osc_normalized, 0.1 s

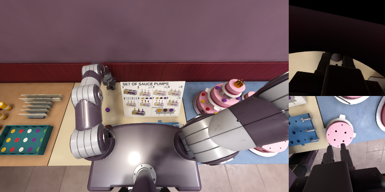R 139 -413 318, 0 0 -100, 0 -100 0, 21. L 551 283 15, 0 -1 -100, 1 -100 1, 31. Base. Head 0 62. Camera 7 0 884, 47 0 -88, 0 -100 0

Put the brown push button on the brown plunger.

[0.000, 0.000, 0.000, 0.000, 0.000, 0.000, 0.56, 0.000, 0.000, 0.000, 0.000, 0.000, 0.000, 0.56, 0.000, 0.000, 0.000, 0.000, 0.000]
